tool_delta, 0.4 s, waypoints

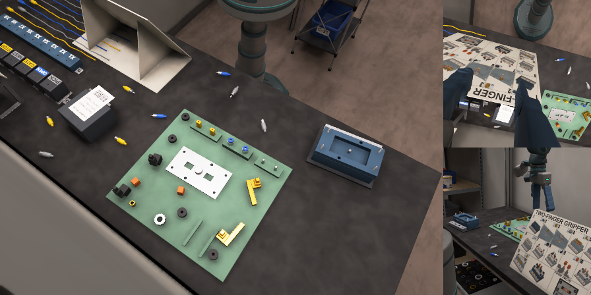R -233 505 795, -1 100 -1, 79 0 -61, 76. Base. Camera 810, -1 87 49, 100 1 0

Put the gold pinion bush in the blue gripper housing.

R439499491503493558450
